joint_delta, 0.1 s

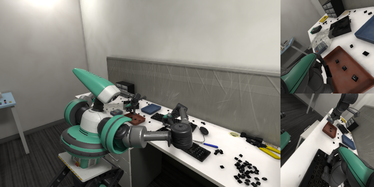R joints 131 68 -112 99 128 -63 -55, 542 -240 91, 1 0 -100, 23 97 1, 3, tips 19 34 106, 18 59 108, 7 44 64, -10 42 58, -22 41 52. L joints 133 23 -115 98 90 -104 144, 550 131 85, 0 0 -100, -22 -97 0, 21, tips 17 -21 107, 17 -71 107, 6 -44 64, -10 -42 57, -22 -41 52. Torso joints 107. Base. Camera -331 -699 702, 73 60 -33, 63 -77 -1

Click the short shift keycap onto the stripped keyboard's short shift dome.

R500499500500499500501497t499502500i501496498m500500500r500499500l500500500 L500501500501500501499485t500497499i500504499m500500500r500500500l500500500 B493444507
